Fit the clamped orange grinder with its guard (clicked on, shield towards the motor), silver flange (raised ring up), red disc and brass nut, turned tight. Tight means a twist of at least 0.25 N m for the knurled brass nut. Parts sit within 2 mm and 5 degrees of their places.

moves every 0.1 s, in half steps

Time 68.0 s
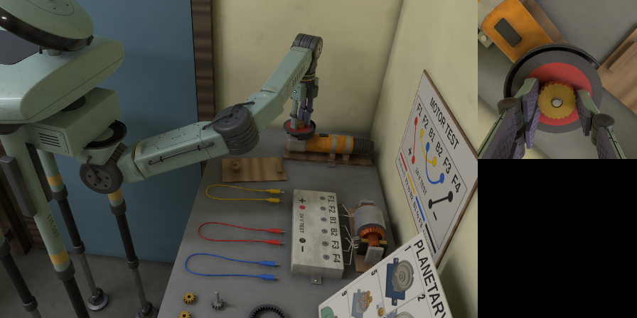C537 R548663517500600500419500441038e498627447

R500500500500622500500
R500500500500622500500
R500500500500620500500
R500500500500622500500
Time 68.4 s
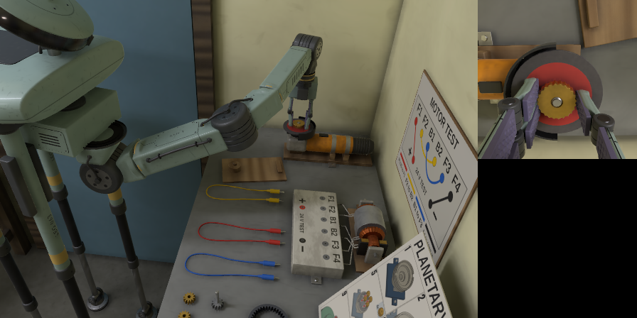C537 R548663517500600500403500525038e497625446

R500500500500624500500
R500500500500624500500
R500500500500624500500
R500500500500624500500
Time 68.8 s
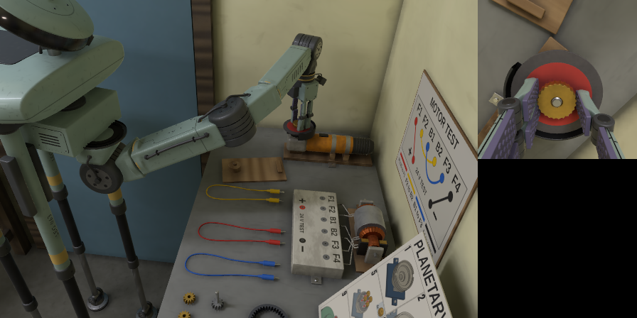C537 R548663517500600500459500591038e495622446

R500500498500624500500
R500500498500624500500
R500500498500620500500
R500500498500622500500e498498502
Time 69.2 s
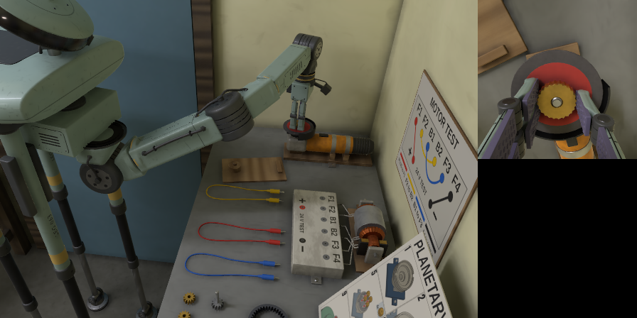C537 R548663518500600500546500589038e494618447

R500500498500620500500
R500500498500624500500e502506498
R500500498500624500500
R498500498500622500500
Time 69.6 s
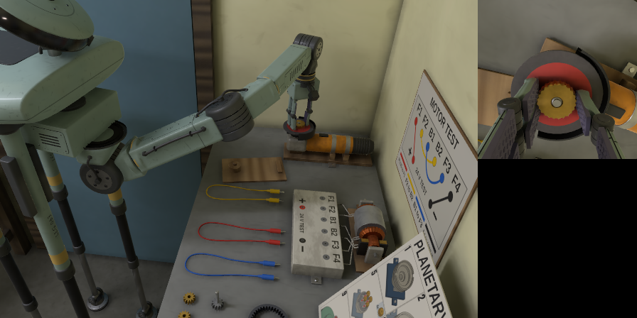C537 R548663517500600500598500519038e494618447

R498500500500612500500
R498500500500572500500
R498500500500528500500
hold
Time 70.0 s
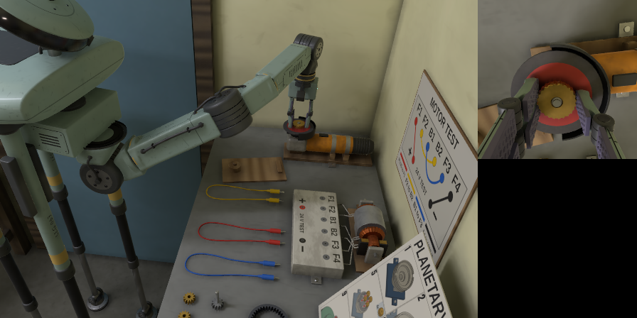C537 R548663517500600500597500476038e493616447

hold
R498498500500450500510
R498498500500400500507
R500498500500378500500
